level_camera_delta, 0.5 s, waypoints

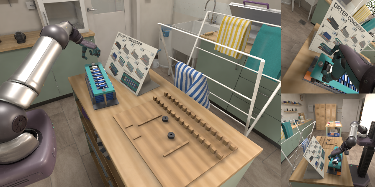R -319 485 1060, 0 100 0, 93 0 38, 39, tips 14 9 115, 15 84 116, 6 43 73, -10 41 63, -22 40 57. Base. Camera 639, 0 59 81, 100 0 0

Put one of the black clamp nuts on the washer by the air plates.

R500492501500500500501t501499501i501501502m500500503r500499503l500500502 B500500500
